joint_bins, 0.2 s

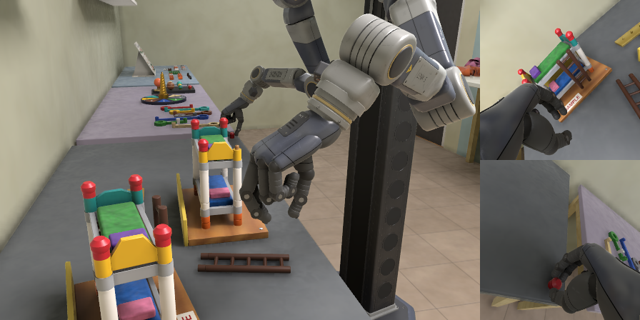R joints 16 -20 65 94 48 -64 -58, 140 -503 22, 0 0 -100, 86 -52 0, 15, tips 15 31 124, 24 61 125, 6 62 125, -10 41 60, -22 41 54. L joints 65 46 -41 71 53 -78 -40, 523 461 185, 0 0 -100, -96 29 0, 25, tips 15 -27 124, 23 -67 126, 7 -67 125, -10 -40 66, -21 -39 59. Torso joints 633. Base. Camera 796 898 426, -42 -85 -32, -90 44 -1

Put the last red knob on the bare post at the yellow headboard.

124 124 131 140 128 121 138 1 128 128 128 128 128 128 128 128 128 128 128 128 128 128 128 128 128 128 127 128 128 128 67 128 128 128 128 128 128 128 128 128 128 128 128 128 128 128 128 128 128 128
